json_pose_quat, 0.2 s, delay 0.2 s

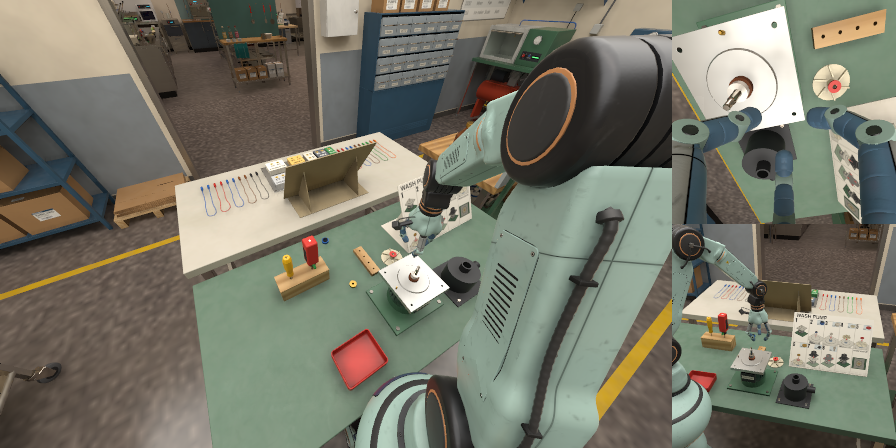R 384 -187 244, 1 -1 -100, 85 -53 2, 47, tips 0 -31 146, 27 16 146, -27 16 147. Base. Camera 45 185 790, 66 -22 -72, -31 -95 0
{"arm": {"position": [0.384, -0.187, 0.244], "rotation": [0.008, 0.874, 0.486, 0.003], "gripper": 0.047, "thumb": [0.000, -0.031, 0.146], "index": [0.027, 0.016, 0.146], "middle": [-0.027, 0.016, 0.147]}, "base": [0.000, 0.000, 0.000]}

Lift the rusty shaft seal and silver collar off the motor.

{"arm": {"position": [0.327, -0.172, 0.206], "rotation": [0.003, 0.807, 0.591, -0.001], "gripper": 0.046}}
